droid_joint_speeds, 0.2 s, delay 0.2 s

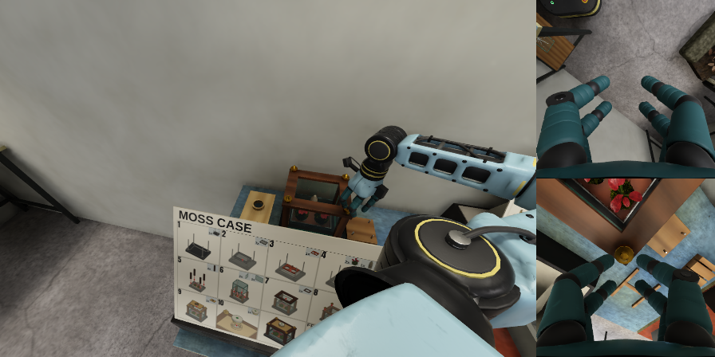R joints 81 125 -92 129 88 -80 107, 240 -482 227, 0 0 -100, -21 -98 0, 25, tips 19 -21 131, 19 20 131, -19 20 131, -19 -20 131. L joints 124 76 -123 103 -82 89 109, 444 393 297, 0 0 -100, 10 100 0, 36, tips 19 26 131, 19 -26 131, -19 -26 131, -19 26 131. Torso joints 793. Base. Head -39 44. Camera 116 -52 697, 56 -45 -70, -62 -78 0

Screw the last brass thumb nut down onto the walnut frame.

[0.06, -0.63, 0.25, -0.36, 0.06, -0.46, -1.55, 0.69, 0.000, 0.000, 0.000, 0.000, 0.000, 0.000, 0.000, 0.000, 0.000, 0.000, 0.000, 0.000, -0.01, -0.02, 0.00, -0.01, 0.00, -0.01, 0.00, 0.68, 0.000, 0.000, 0.000, 0.000, 0.000, 0.000, 0.000, 0.000, 0.000, 0.000, 0.000, 0.000, 0.001, 0.000, 0.000, 0.00, 0.00, 0.00]
